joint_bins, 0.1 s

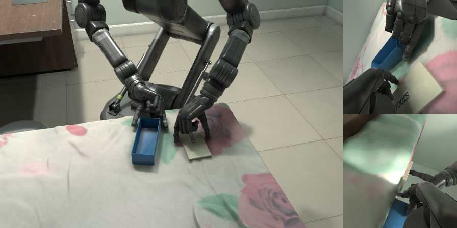R joints 27 -5 -72 60 39 2 -99, 387 250 541, 83 41 -38, -44 90 0, 64, tips 15 -7 124, 15 101 125, 6 44 75, -10 40 66, -22 39 60. L joints -14 26 15 99 57 -48 -74, 365 394 533, 26 24 -94, -70 71 -1, 61, tips 14 5 125, 15 -98 125, 6 -44 74, -10 -40 66, -21 -39 59. Torso joints 183. Camera 1113 772 1257, -68 -41 -60, -52 86 0

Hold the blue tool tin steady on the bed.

128 128 128 128 128 128 128 169 128 128 128 128 128 128 128 128 128 128 128 128 128 128 128 128 128 128 128 128 128 128 160 128 128 128 128 128 128 128 128 128 128 128 128 128 128 128 128
